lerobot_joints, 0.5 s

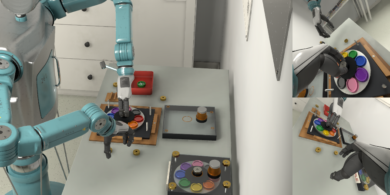R joints 81 74 -82 120 88 -48 -11, 445 -248 93, 0 0 -100, 58 81 0, 70, tips 15 4 125, 24 89 126, 6 89 125. L joints 118 20 -131 111 89 -17 10, 425 3 62, 0 1 -100, -20 98 1, 17, tips 15 -31 124, 24 -64 125, 6 -63 125. Torso joints 267. Base. Camera 690 -1465 1150, -10 82 -57, 99 12 -1
{"right_j1.pos": 81.5, "right_j2.pos": 73.7, "right_j3.pos": -81.5, "right_j4.pos": 119.9, "right_j5.pos": 88.4, "right_j6.pos": -48.4, "right_j7.pos": -11.1, "right_grip.pos": 73, "right_thumb_x.pos": 15.2, "right_thumb_y.pos": 4.0, "right_thumb_z.pos": 124.5, "right_index_x.pos": 23.7, "right_index_y.pos": 88.8, "right_index_z.pos": 125.6, "right_middle_x.pos": 6.3, "right_middle_y.pos": 89.4, "right_middle_z.pos": 125.2, "left_j1.pos": 118.3, "left_j2.pos": 20.2, "left_j3.pos": -130.7, "left_j4.pos": 110.9, "left_j5.pos": 89.1, "left_j6.pos": -16.6, "left_j7.pos": 10.2, "left_grip.pos": 18, "left_thumb_x.pos": 14.9, "left_thumb_y.pos": -31.3, "left_thumb_z.pos": 123.8, "left_index_x.pos": 23.7, "left_index_y.pos": -63.8, "left_index_z.pos": 124.9, "left_middle_x.pos": 5.6, "left_middle_y.pos": -63.2, "left_middle_z.pos": 124.6, "t1.pos": 267.3, "forward.pos": 0.0, "left.pos": 0.0, "turn_left.pos": 0.0}

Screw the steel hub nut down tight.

{"right_j1.pos": 81.4, "right_j2.pos": 73.7, "right_j3.pos": -81.6, "right_j4.pos": 119.8, "right_j5.pos": 88.4, "right_j6.pos": -48.3, "right_j7.pos": -11.3, "right_grip.pos": 73, "right_thumb_x.pos": 15.3, "right_thumb_y.pos": 4.1, "right_thumb_z.pos": 124.5, "right_index_x.pos": 23.6, "right_index_y.pos": 89.0, "right_index_z.pos": 125.6, "right_middle_x.pos": 6.3, "right_middle_y.pos": 89.6, "right_middle_z.pos": 125.2, "left_j1.pos": 99.6, "left_j2.pos": 24.0, "left_j3.pos": -107.4, "left_j4.pos": 95.9, "left_j5.pos": 118.5, "left_j6.pos": -46.2, "left_j7.pos": -53.0, "left_grip.pos": 2, "left_thumb_x.pos": 16.1, "left_thumb_y.pos": -55.9, "left_thumb_z.pos": 114.1, "left_index_x.pos": 21.5, "left_index_y.pos": -51.0, "left_index_z.pos": 120.9, "left_middle_x.pos": 5.7, "left_middle_y.pos": -52.1, "left_middle_z.pos": 119.7, "t1.pos": 268.4, "forward.pos": -0.1, "left.pos": 0.0, "turn_left.pos": 0.0}
